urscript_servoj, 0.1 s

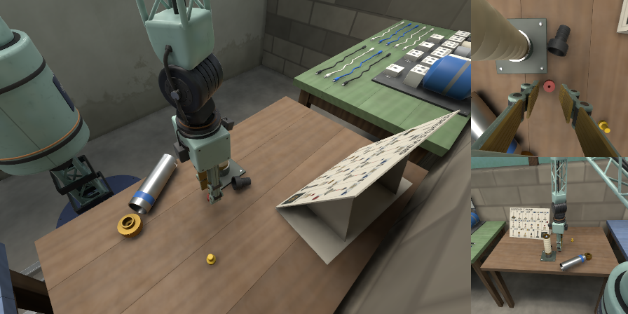R joints 64 57 120 1 4 -56, 315 -575 55, 0 0 -100, -15 -99 0, 45. Torso joints 253. Camera 136 -888 584, 44 50 -74, 75 -67 0
servoj([1.1119, 0.9902, 2.0867, 0.0246, 0.0678, -0.9851])
rq_move(189)
set_torso([0.253])

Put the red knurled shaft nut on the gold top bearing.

servoj([1.1089, 1.0171, 2.0807, 0.0295, 0.0449, -0.9863])
